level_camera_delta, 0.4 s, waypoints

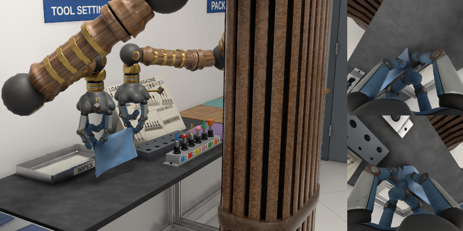R -156 487 1759, 0 100 1, -56 1 -83, 0, tips 0 -39 179, 14 0 179, 0 -26 113, -6 0 175. L -265 486 1590, 0 100 -1, -56 -1 -83, 0, tips 0 40 179, 9 0 177, 0 26 113, -11 0 178. Base. Camera 648, 0 24 97, 100 0 0

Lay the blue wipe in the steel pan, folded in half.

R469486498501502499501t500500499i489500494m500500500r505500497 L469485497498502500500t500500499i492500495m500500500r510500494 B500500500
